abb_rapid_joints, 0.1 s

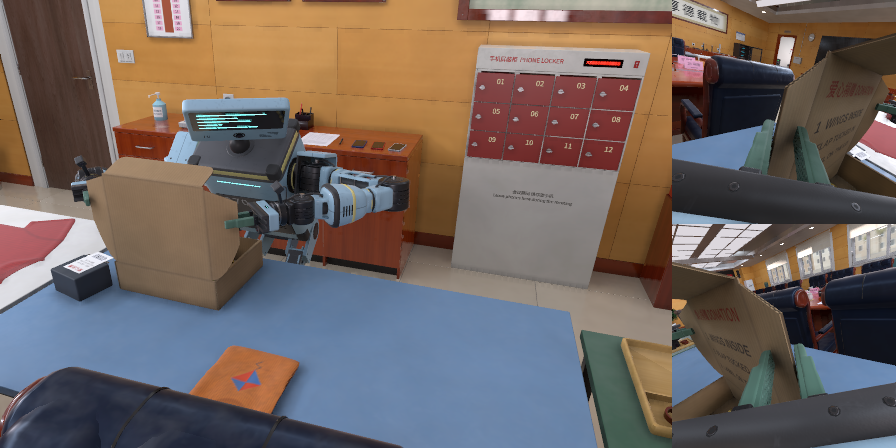R joints 79 58 -23 117 84 -32 -4, 600 -225 1035, 71 71 0, 71 -71 0, 24. L joints 139 71 -100 119 5 -4 90, 599 203 1033, 72 -70 1, -70 -72 -1, 24. Torso joints 261. Base. Camera 1577 818 1536, -87 -28 -41, -32 95 1
T_ROB_R: MoveAbsJ [79.1,57.7,-22.9,117.2,83.7,-32.1,-4.2], vmax, fine, tool0;
T_ROB_R: g_MoveTo 24.0;
T_ROB_L: MoveAbsJ [139.4,70.9,-99.5,119.4,5.1,-4.0,89.5], vmax, fine, tool0;
T_ROB_L: g_MoveTo 23.7;
Set_torso [261.2];
Set_base [0.0,0.0,0.0];

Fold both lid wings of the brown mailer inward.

T_ROB_R: MoveAbsJ [76.3,55.0,-19.8,121.9,67.9,-35.5,9.0], vmax, fine, tool0;
T_ROB_R: g_MoveTo 17.9;
T_ROB_L: MoveAbsJ [139.3,70.5,-99.0,124.1,5.0,-13.6,89.8], vmax, fine, tool0;
T_ROB_L: g_MoveTo 17.7;
Set_base [-0.1,0.0,0.0];
